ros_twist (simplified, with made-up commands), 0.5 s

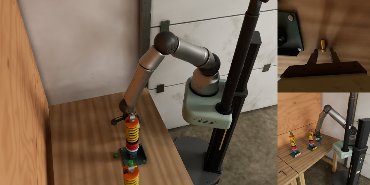R 373 282 18, -14 -10 -98, 60 -80 0, 40. Base. Camera 157 1212 1168, 15 -73 -67, -98 -21 0

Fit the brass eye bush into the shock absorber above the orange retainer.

twist: {linear: {x: -0.001, y: 0.000, z: -0.003}, angular: {x: 0.00, y: 0.00, z: 0.00}}
gripper: {position: 0.000}
cmd_vel: {linear: {x: 0.000, y: 0.000}, angular: {z: 0.000}}
